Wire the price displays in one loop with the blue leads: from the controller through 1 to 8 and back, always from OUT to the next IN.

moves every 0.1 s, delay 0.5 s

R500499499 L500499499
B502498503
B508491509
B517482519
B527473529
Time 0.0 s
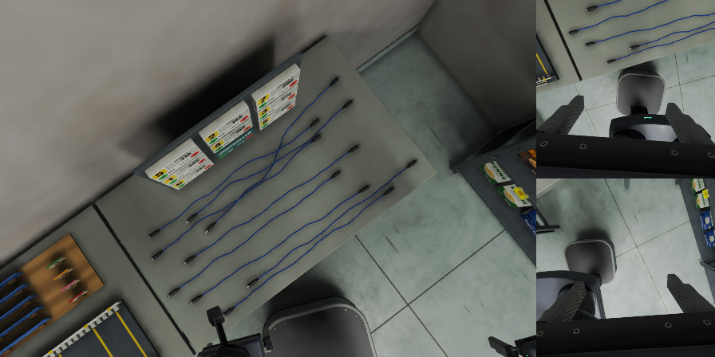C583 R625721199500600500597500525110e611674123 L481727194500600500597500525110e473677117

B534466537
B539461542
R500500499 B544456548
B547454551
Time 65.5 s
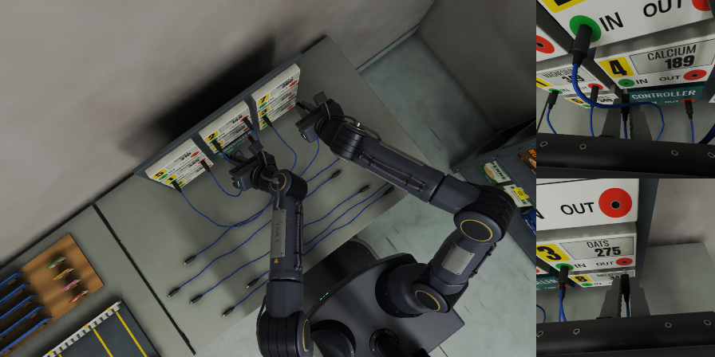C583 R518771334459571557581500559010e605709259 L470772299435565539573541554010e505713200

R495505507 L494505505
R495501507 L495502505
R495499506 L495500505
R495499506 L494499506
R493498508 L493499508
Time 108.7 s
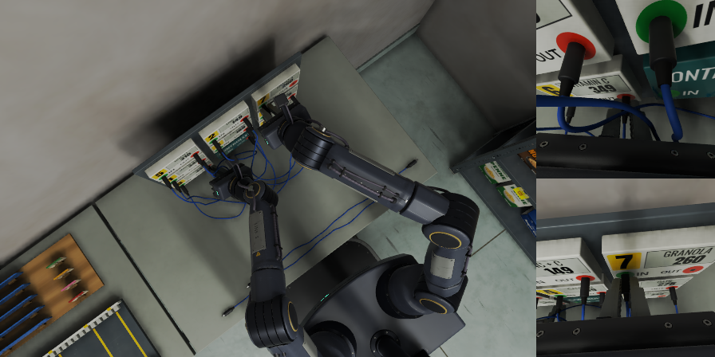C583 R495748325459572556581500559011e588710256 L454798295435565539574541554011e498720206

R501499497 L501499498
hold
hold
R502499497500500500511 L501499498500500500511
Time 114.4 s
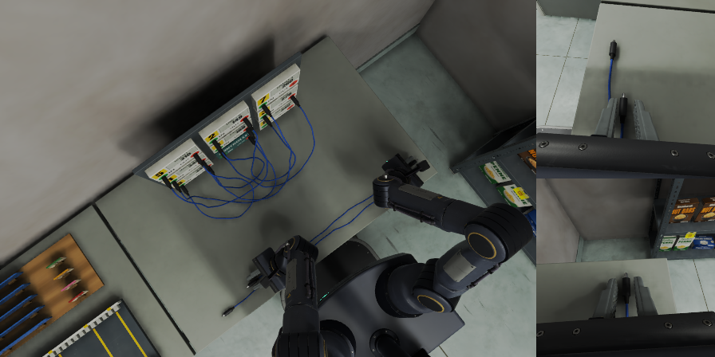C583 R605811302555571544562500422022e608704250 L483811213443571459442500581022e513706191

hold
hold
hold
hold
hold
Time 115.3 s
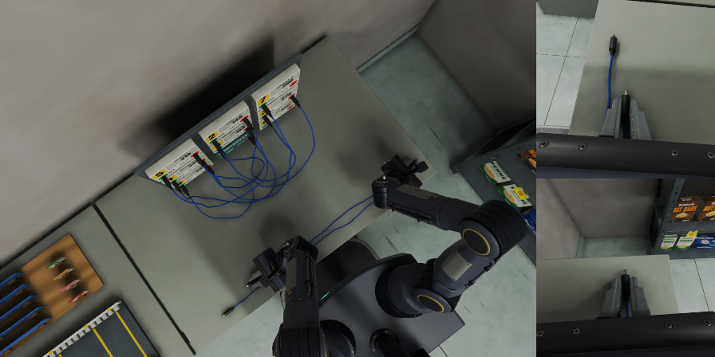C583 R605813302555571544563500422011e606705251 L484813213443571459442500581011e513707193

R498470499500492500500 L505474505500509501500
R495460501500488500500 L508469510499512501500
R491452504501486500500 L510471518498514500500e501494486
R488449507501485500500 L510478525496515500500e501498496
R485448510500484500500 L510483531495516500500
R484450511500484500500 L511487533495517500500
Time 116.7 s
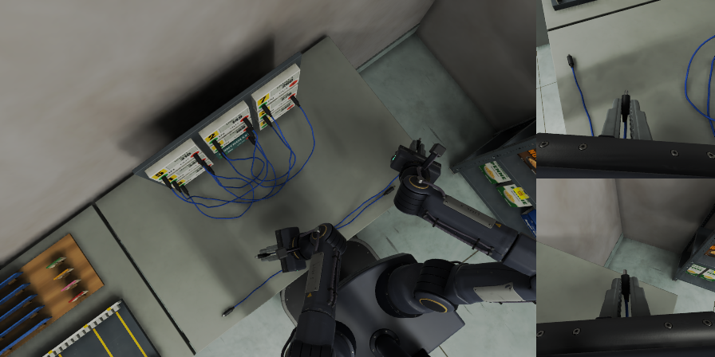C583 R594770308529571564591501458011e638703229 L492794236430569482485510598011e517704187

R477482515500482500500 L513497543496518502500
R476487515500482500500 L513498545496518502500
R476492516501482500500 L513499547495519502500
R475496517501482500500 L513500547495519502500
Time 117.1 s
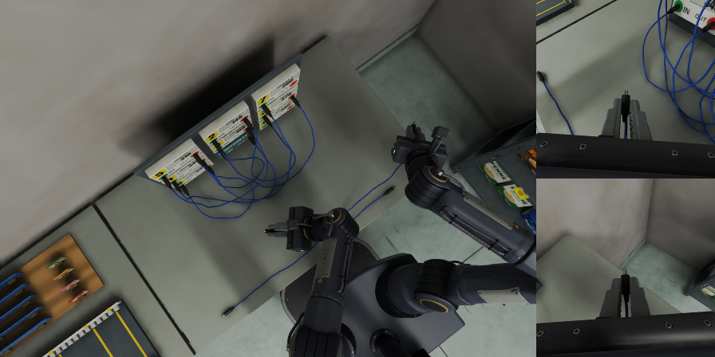C583 R585753315512571570599500483011e641704227 L498790253427568496511518598011e520706194

R475499517500482500500 L513501546496518503500
R475500517500482500500 L512502548496518503500
R476501517501482500500 L509503548496518503500
R477501515501483500500 L505503548496518503500
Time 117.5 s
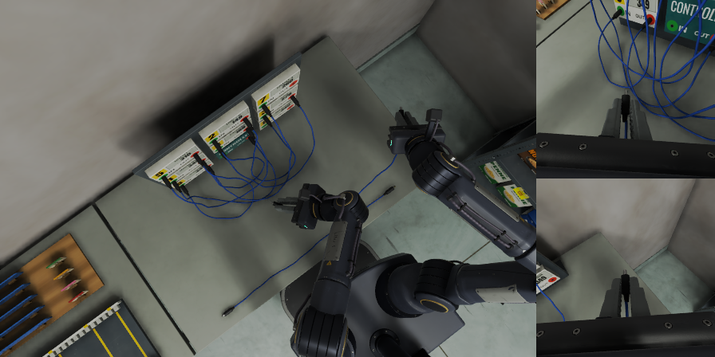C583 R576745321494571570600500508011e638703228 L503789272426567510535525590011e523711202

R482500511501486500500 L498505543497515502500
R487499508501488500500 L490507539498512502500
R492499504500491500500 L483509531499509501500e488520516
R495499501500494500500 L480509525499507501500
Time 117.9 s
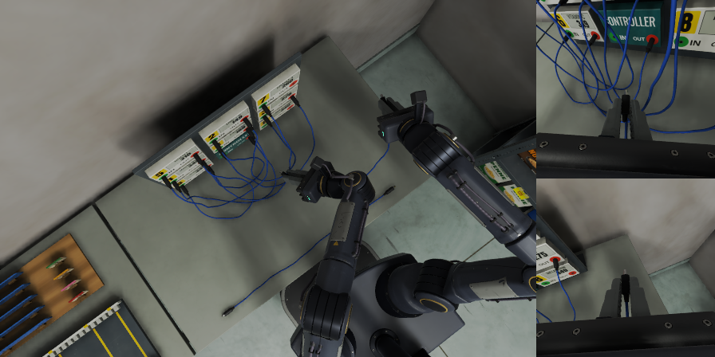C583 R565745329476571566594500534011e632701232 L509789292428565524556533576011e527718211

R498499499500496500500 L480508518500504501500
L486505511500502501500
R500499498500499500500 L492503505500501500500
L497500501
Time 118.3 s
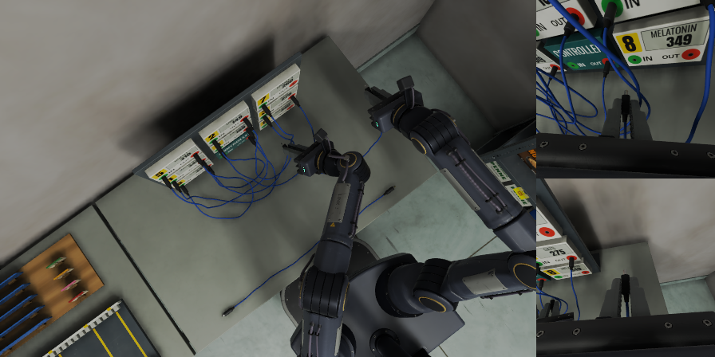C583 R558745335462570560585500553011e626701236 L508792311433565536570539560011e526726220

hold
hold
hold
hold
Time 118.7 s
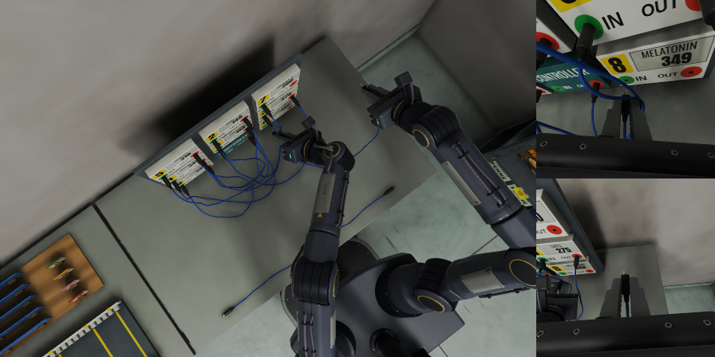C583 R557745336458570558581500558011e625701237 L501796320434564540573541554011e522733224

L499500498
hold
L499499498
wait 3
L496503501
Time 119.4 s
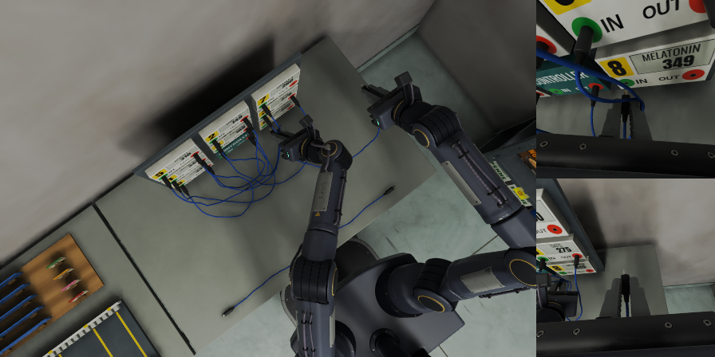C583 R556745336458570557581500559011e625701237 L500796321435564540574541554011e522733224

L492506504
R499499498 L491506506
L493502506
L494500506
R500498498 L494499506
L493499508
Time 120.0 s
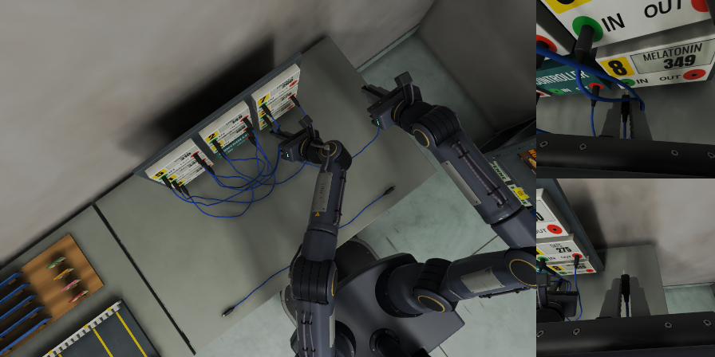C583 R556745336458570557581500559011e625701237 L500796321435564540574541554011e522733225

L491499511
L491499510
hold
hold
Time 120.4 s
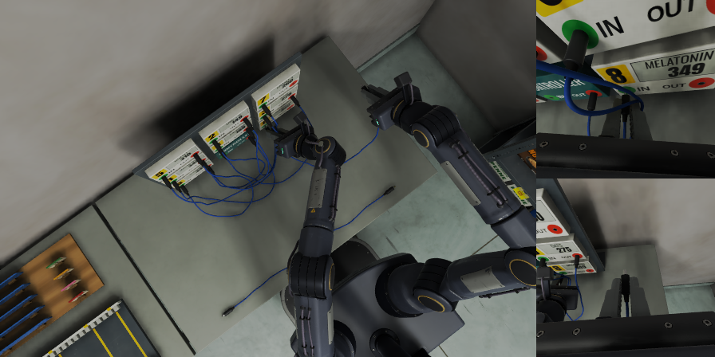C583 R556745336458570557581500559011e625701237 L497798324435565540574541554011e521737227

hold
L493499507
L493499508
L492499508
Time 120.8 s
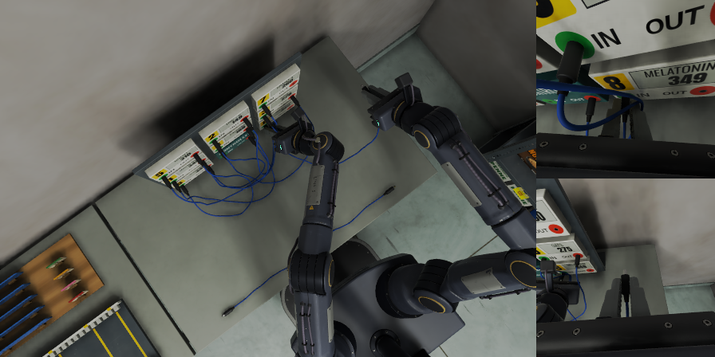C583 R556745335458570557581500559011e625701237 L495798325435566538573541554011e521740229

L493499508503502501500
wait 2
L497499502502501501500
L500499498501500500500
L501499497500500500500
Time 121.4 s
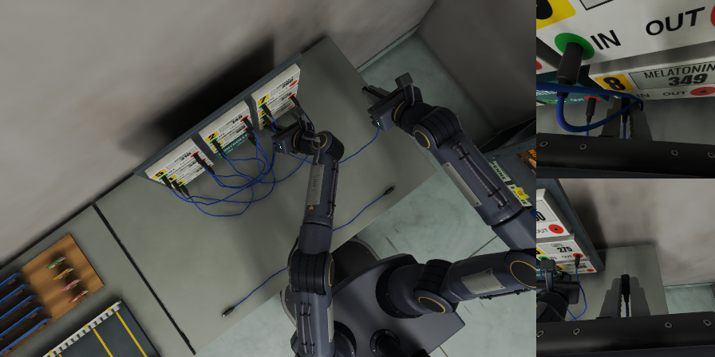C583 R557745335458570558581500559011e625701237 L495798326435566538573541554011e521741229

L501499497
hold
hold
hold
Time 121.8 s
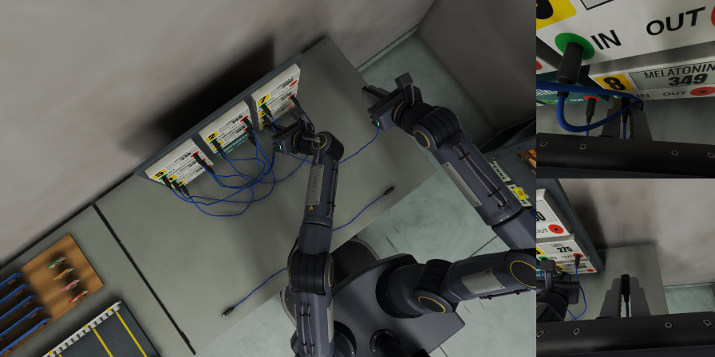C583 R556745336458570557581500559011e625701237 L495798326435566538573541554011e521740229

hold
hold
L501499497500500500511
hold
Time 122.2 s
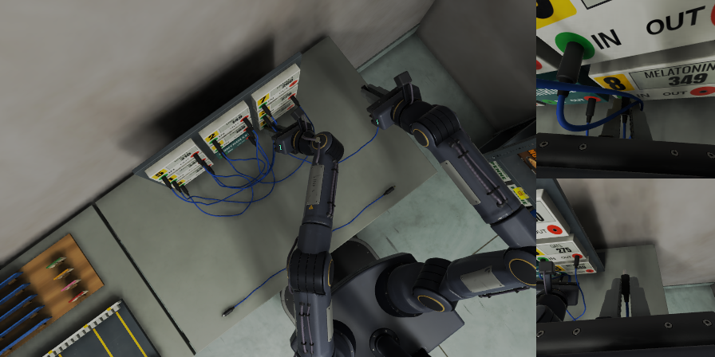C583 R556745336458570557581500559011e625701237 L495798326435566538573541554011e521739228

hold
hold
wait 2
L502498497
L507494494
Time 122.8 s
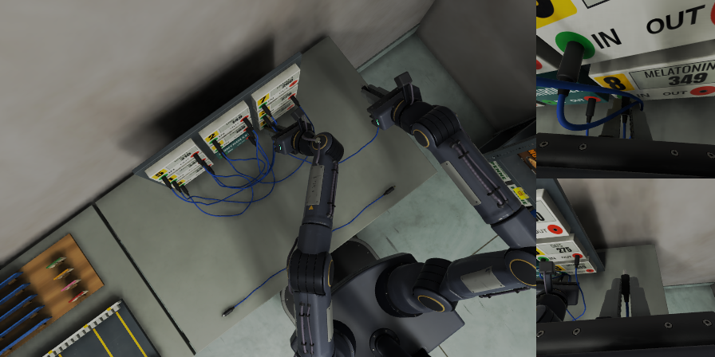C583 R556745336458570557581500559011e625701237 L495798326435565539573541554011e521739228

R499498497 L513487486502500499500
R496495494 L517483476503500498500
R491491488 L514482465505500496500
R486487482500499499500 L508485456506500493500e485459463
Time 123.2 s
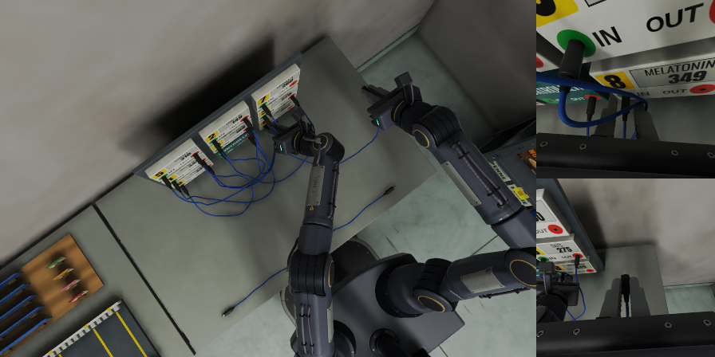C583 R556745336458570557581500559011e625701237 L496798325435566538573541554022e521739228

R477487479 L499489451508501490500
R467490478 L492494451509501487500
R459496480 L486497454509500487500
R455500484 L481499459509500487500
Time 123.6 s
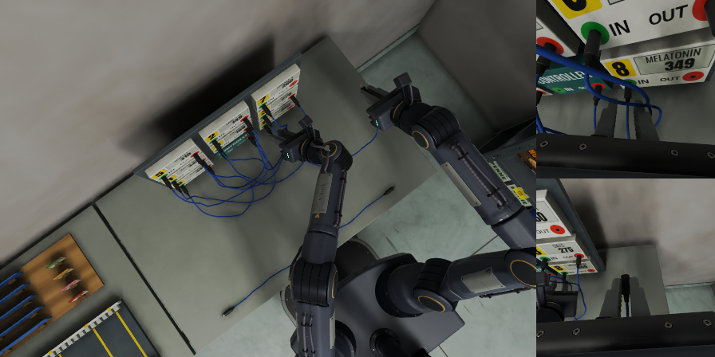C583 R555744335458570557581500559011e625701237 L501793318436566540574538555022e522731223

R455504492 L483499468507500489500
R458507502 L486499475505500491500
R466509513e464502512 L492500485503500494500
R473509519 L495500491502500497500
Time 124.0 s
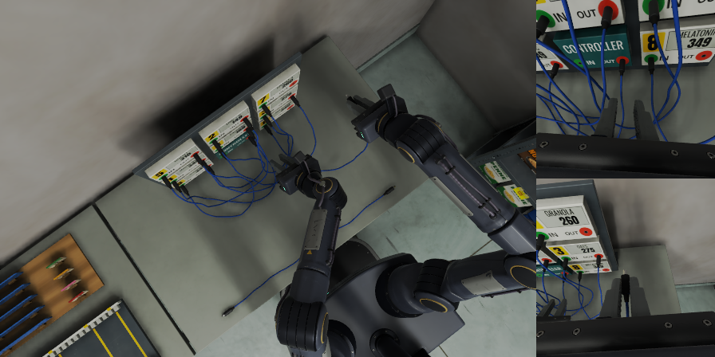C583 R544740327458571557580500559011e624701237 L501789298447569550579519558022e514714205

R479508519
R487506516
R493503510
R497501504
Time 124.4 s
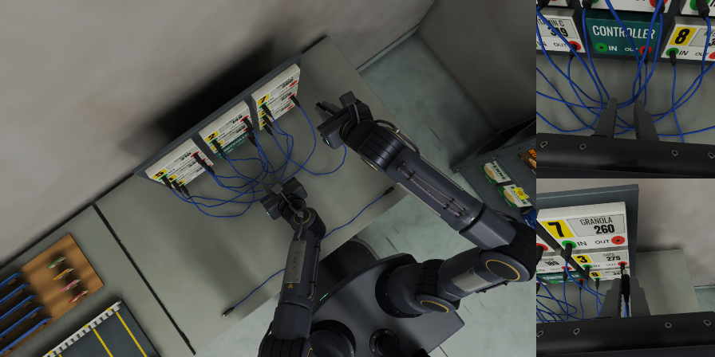C583 R526742325459571557581499559011e613701241 L494789286457571557581502559022e506707189

hold
hold
hold
hold
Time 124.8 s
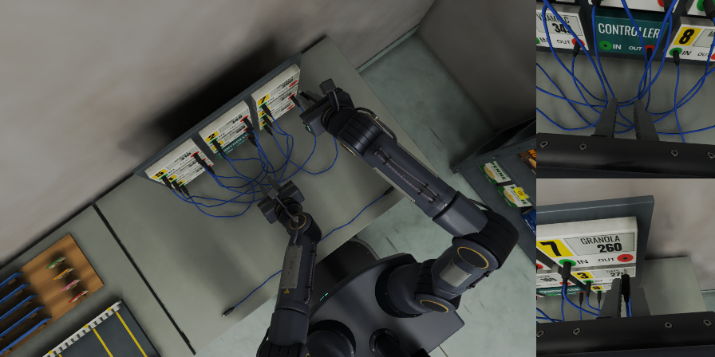C583 R518746333459571557580500559011e601703246 L493789285458571557581500559022e505706186

R501499499
R502499499
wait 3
R497503503
R495506507
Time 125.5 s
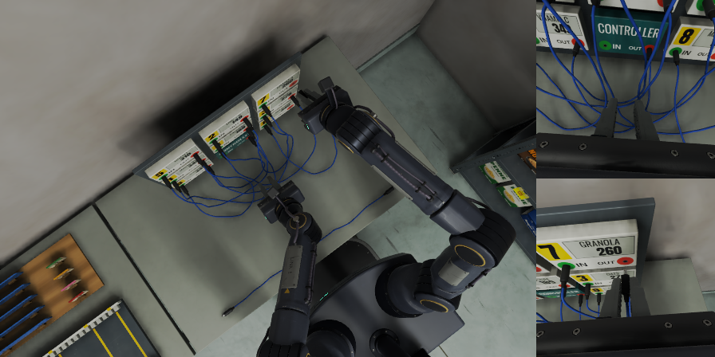C583 R518746334458571557580500559011e600703247 L493789285458571557581500559022e505706186

R494505508
R495502506
R495500506
R495499507
R494499508
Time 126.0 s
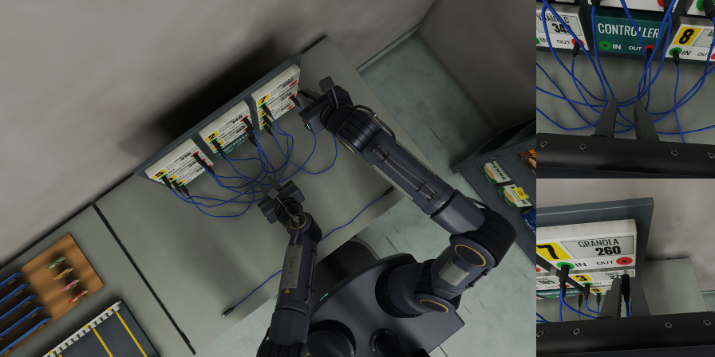C583 R518747334458571557580500559011e600703248 L493789285458571557581500559022e505706186

R493499510
R493499510
hold
hold
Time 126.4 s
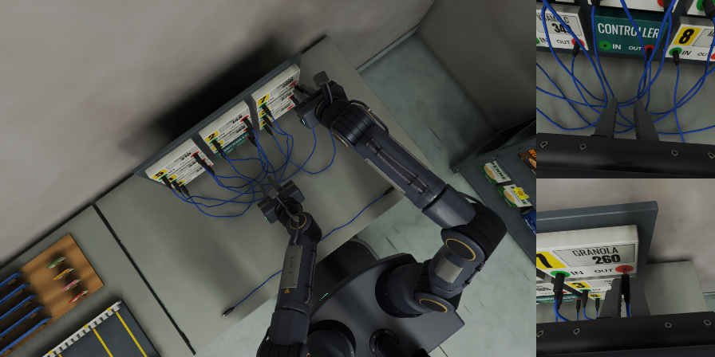C583 R515748338458571557580500559011e596705250 L493789285458571557581500559022e505706186

hold
R499499502501500501500
R501499498
R502499497500500500500
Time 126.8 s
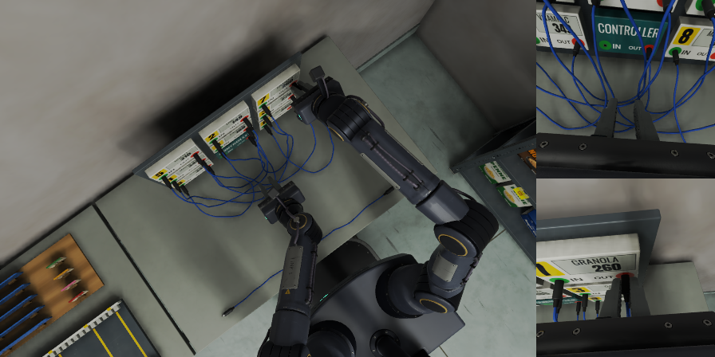C583 R514748340459572556580500559011e594707252 L494789285458571557581500559022e505706186

L501499499
hold
hold
hold
R501499497500500500511
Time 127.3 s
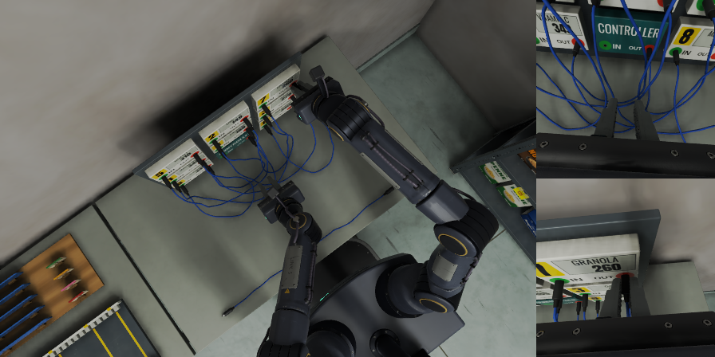C583 R514748340459572556580500559011e594706252 L493789285458571557581500559022e505706187

hold
hold
hold
R501498498
R503495495
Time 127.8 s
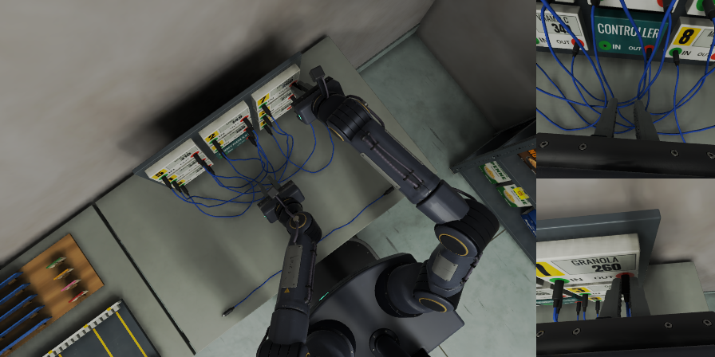C583 R514748340459572556580500559011e594706252 L493789285458571557581500559022e505706186

R508490489501501501500 L499499499500499500500
R516485479502503501500 L497498496500497500500
R524484471502507501500 L494497493500493500500
R530491467501512501500 L488496489500488500500
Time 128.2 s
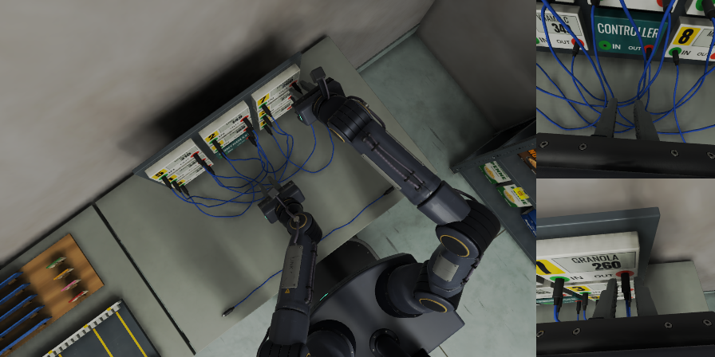C583 R514748339459572556580500559022e595706251 L493789285458571557581500559022e505706186

R533501466500516500500 L484495485500484500500
R534508468499519500500 L482495478500481500500
R533512470500520500500 L483495471500481500500
R533515473500519499500 L485496465500481500500
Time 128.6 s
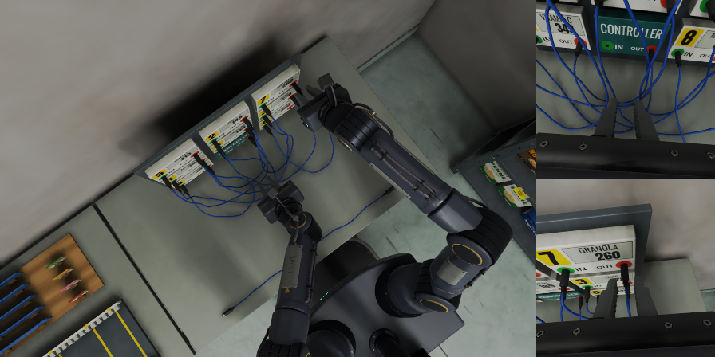C583 R519744333460571558582500557022e599703248 L492789284457571556579500561022e505706186

R532518474500519499500 L486496460500481500500
R532520476499520500500 L487498455500481500500
R531520477499519500500 L489498453500481500500
R531522477500519500500 L489498450500481500500
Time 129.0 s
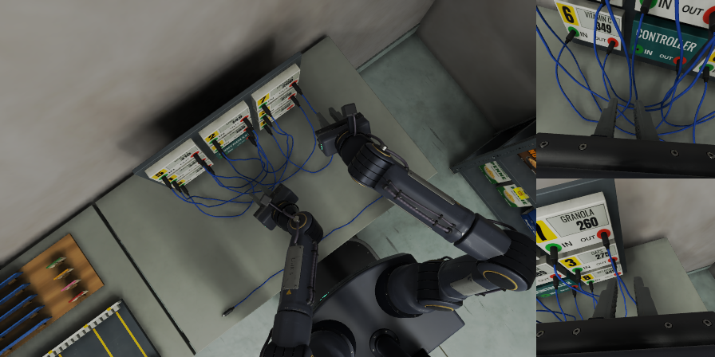C583 R532745320474570566593501536022e611699237 L486787277445571544562500578022e506705186

R531523477500519500500 L489498448500481500500
R530522478500519500500 L490498449500482500500
R531523478499520500500 L490498449499481500500
R531523478499520500500 L489498448499481500500
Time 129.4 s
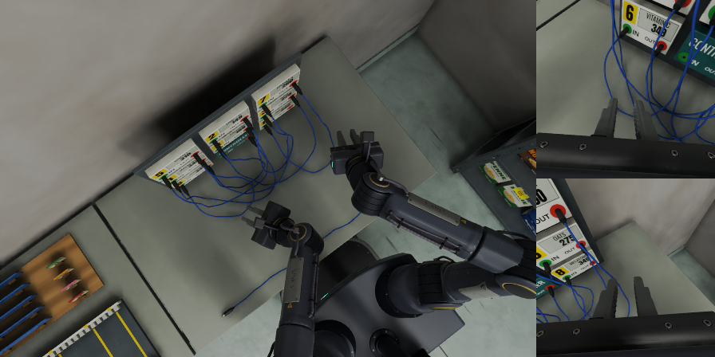C583 R546753310493571570600500510022e618699233 L480786260435571528539499592022e507703180

R531523478500519500500 L489498449500481500500
R531523478500519500500 L489498449500481500500
R531523478500519500500 L490499449499481500500
R530523478499519500500 L490500449499481500500
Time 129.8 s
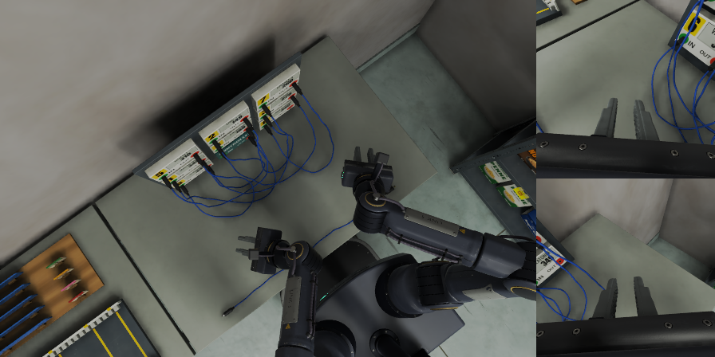C583 R559762301512570570598500482022e621699232 L476786239430571510513499599022e507700170

R529525479499519500500 L491502452500481500500
R527531481499519500500 L491509455500481500500
R524537483500518499500 L492518461500482500500
R517541488500516500500 L495528472499484500500
